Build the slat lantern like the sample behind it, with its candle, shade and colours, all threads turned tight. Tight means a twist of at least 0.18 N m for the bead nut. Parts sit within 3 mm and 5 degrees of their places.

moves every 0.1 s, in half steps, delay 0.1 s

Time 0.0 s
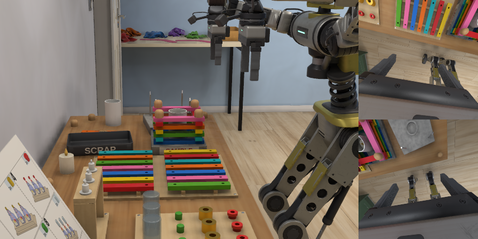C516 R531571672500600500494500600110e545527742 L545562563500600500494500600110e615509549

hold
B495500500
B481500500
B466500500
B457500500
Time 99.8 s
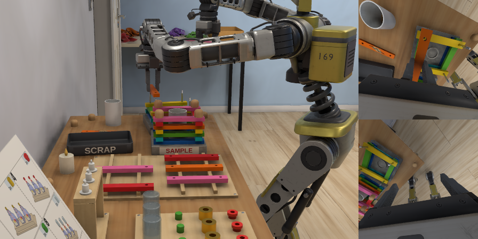C516 R526571709500600500550500587110e577527759 L476598668500600500598500521021e497556601

L500500500
hold
L500502500
L500506500
L500514500
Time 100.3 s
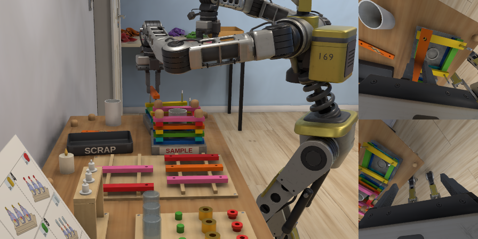C516 R526571709500600500550500586110e577527759 L476598668500600500598500521021e498556600

L500516500
L501516498
L499516497
L500516500e500500500
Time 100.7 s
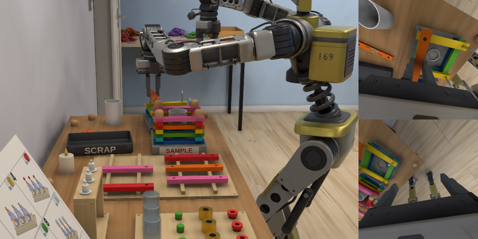C516 R526571709500600500550500586110e577527759 L476602668500600500598500521021e498558600

L500510500
hold
hold
hold
L500518500
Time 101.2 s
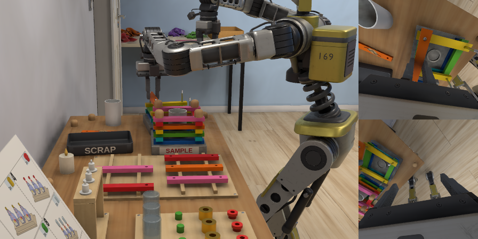C516 R526571709500600500550500586110e577527759 L476603668500600500598500521021e498557600

L499536502
L499536502
L500524500
hold
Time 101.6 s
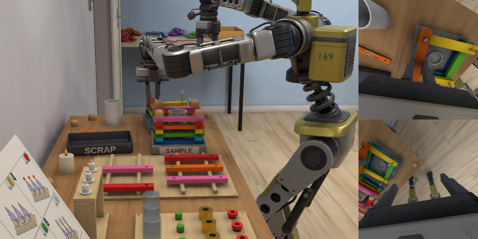C516 R526571709500600500550500586110e577527759 L476609668500600500598500521021e498560600

L500504500
L500502500
hold
L500502500500500500511
hold
